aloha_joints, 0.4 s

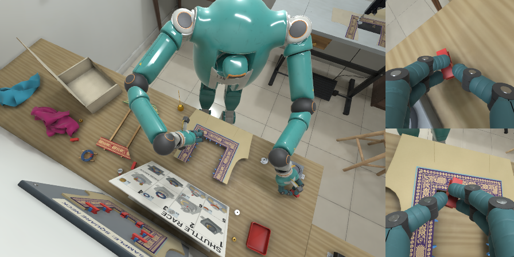R joints 74 49 -47 76 116 -105 -32, 445 -145 153, -51 44 -74, 31 90 32, 4, tips 0 -11 145, 12 6 146, -12 14 147. L joints 61 28 -33 72 6 -98 143, 647 288 48, 41 53 -74, 48 -82 -32, 5, tips 0 12 145, 12 -8 145, -12 -14 147. Torso joints 470. Base. Camera 742 -144 858, -41 -3 -91, -7 100 0
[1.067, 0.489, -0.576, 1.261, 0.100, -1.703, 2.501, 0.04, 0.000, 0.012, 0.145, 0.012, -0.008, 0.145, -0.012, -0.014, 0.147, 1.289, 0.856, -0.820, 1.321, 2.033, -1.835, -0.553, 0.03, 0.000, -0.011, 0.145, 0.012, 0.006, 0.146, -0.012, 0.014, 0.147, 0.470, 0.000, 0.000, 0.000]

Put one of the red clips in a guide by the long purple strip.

[1.066, 0.489, -0.576, 1.262, 0.100, -1.703, 2.501, 0.00, 0.000, 0.009, 0.144, 0.012, -0.008, 0.146, -0.012, -0.009, 0.145, 1.366, 0.623, -1.005, 0.969, 1.912, -1.866, -0.941, 0.00, 0.000, -0.006, 0.143, 0.012, 0.005, 0.145, -0.012, 0.006, 0.145, 0.470, 0.000, 0.000, 0.000]
